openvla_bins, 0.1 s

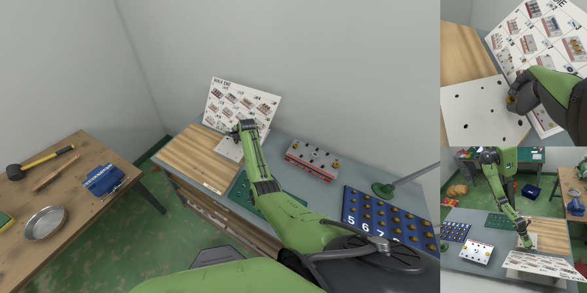R 91 -37 840, 0 64 77, -6 -77 64, 17, tips 15 30 124, 24 62 125, 6 62 125, -10 41 58. Base. Camera 675, 0 -64 -77

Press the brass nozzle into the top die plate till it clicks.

131 120 118 128 130 131 7 128 128 128 128 128 128 128 128 128 128 129 127 128 128 128
